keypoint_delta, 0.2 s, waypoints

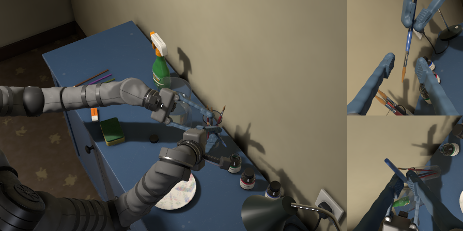R 98 1049 795, 44 51 74, -2 83 -56, 6. L 77 1092 867, 89 9 -45, -37 72 -58, 40. Camera 2131, -1 77 64, 100 2 0

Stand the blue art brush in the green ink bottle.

R504499504497511495498500500 L473495514485536480517478525
